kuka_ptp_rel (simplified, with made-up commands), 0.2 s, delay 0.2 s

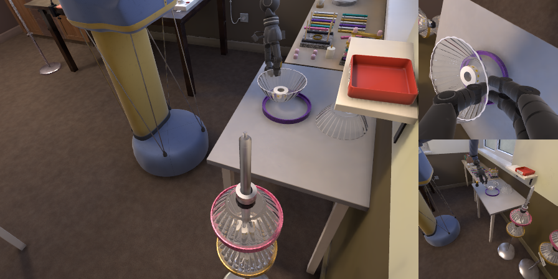R joints 106 -3 -132 99 -75 -6 63, 758 -15 865, 32 -42 -85, -50 69 -53, 0, tips 0 -10 176, 15 7 178, -15 8 178. Torso joints 725. Base. Camera 1082 -972 1500, -42 56 -71, 85 51 -10

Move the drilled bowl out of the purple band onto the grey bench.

PTP_REL {A1 0.41, A2 0.61, A3 -0.90, A4 6.29, A5 0.05, A6 -1.79, A7 5.33}
